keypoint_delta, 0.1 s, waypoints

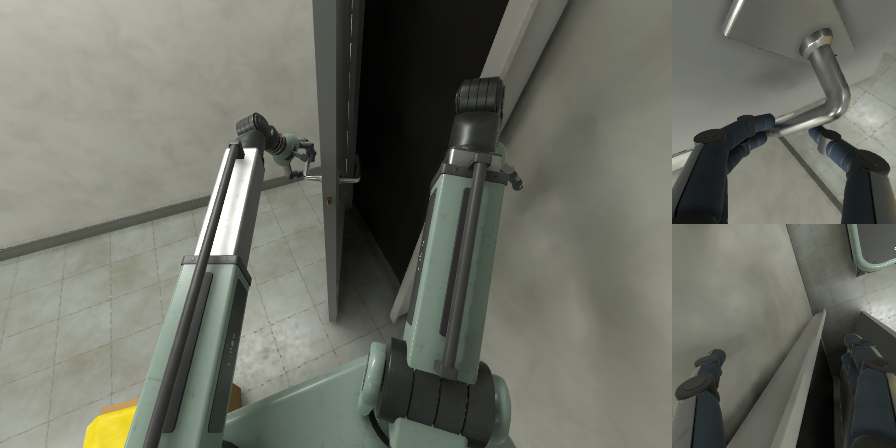R 314 484 452, 37 93 4, -93 37 -4, 126, tips 0 -75 146, 12 74 147, -12 74 147. L -92 619 710, 41 80 44, -48 60 -64, 41, tips 0 36 146, 12 -17 143, -12 -26 145. Camera 1641, 0 79 61, 100 0 0

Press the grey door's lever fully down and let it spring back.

R501500500498502502497500499 L494472486496503497502498502t500500500i500492502m500503500
